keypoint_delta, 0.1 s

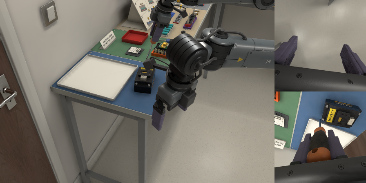R 70 530 1015, -27 96 5, 18 10 -98, 34. L 85 492 490, -8 99 13, 74 -2 67, 94. Base. Camera 742, -1 64 77, 100 1 0

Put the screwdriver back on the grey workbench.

R517508501471488473456482539 B500500500
